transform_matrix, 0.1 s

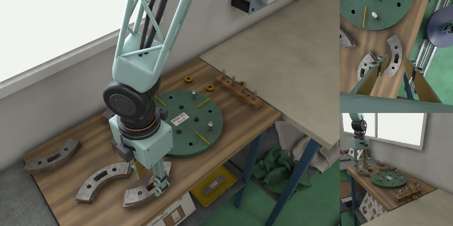R 369 -572 885, 0 0 -100, -9 100 0, 59. Base. Camera 554 -224 1585, -41 -53 -74, -76 65 -5
matrix: -0.996 -0.092 0.002 0.369 -0.092 0.996 0.003 -0.572 -0.003 0.002 -1.000 0.885; gripper: 0.059
base: 0.000 0.000 0.000

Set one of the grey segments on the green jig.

matrix: -0.996 -0.092 0.003 0.367 -0.092 0.996 0.002 -0.572 -0.003 0.002 -1.000 0.872
